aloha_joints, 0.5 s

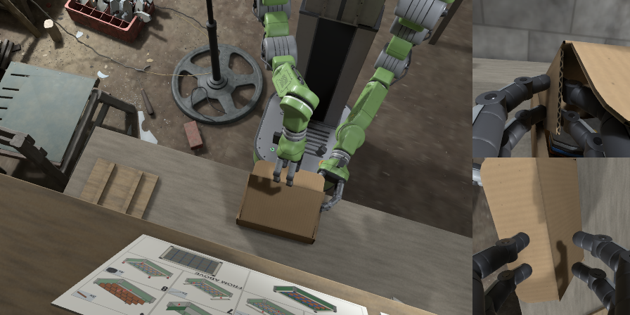R joints -24 -7 80 56 46 -136 77, 552 -12 212, 37 7 -93, 93 -8 36, 43, tips 19 -29 147, 18 30 147, -18 30 147, -18 -29 146. L joints -13 -23 16 99 -63 -7 161, 579 103 108, 99 -14 -2, -14 -99 8, 0, tips 18 6 146, 18 -8 146, -18 -11 147, -18 3 146. Torso joints 730. Base. Camera 1010 7 1400, -36 -13 -92, -31 95 -2
[-0.232, -0.402, 0.283, 1.719, -1.094, -0.116, 2.806, 0.00, 0.018, 0.006, 0.146, 0.018, -0.008, 0.146, -0.018, -0.011, 0.147, -0.018, 0.003, 0.146, -0.417, -0.119, 1.391, 0.970, 0.806, -2.376, 1.337, 0.34, 0.019, -0.029, 0.147, 0.018, 0.030, 0.147, -0.018, 0.030, 0.147, -0.018, -0.029, 0.146, 0.730, 0.000, 0.000, 0.000]

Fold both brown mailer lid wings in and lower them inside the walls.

[-0.226, -0.394, 0.264, 1.732, -1.108, -0.103, 2.815, 0.00, 0.018, -0.008, 0.138, 0.018, 0.007, 0.139, -0.018, 0.006, 0.140, -0.018, -0.016, 0.135, -0.505, -0.039, 1.298, 0.908, 0.704, -2.347, 1.291, 0.34, 0.019, -0.030, 0.146, 0.018, 0.030, 0.147, -0.018, 0.029, 0.147, -0.018, -0.030, 0.146, 0.730, 0.000, 0.000, 0.000]
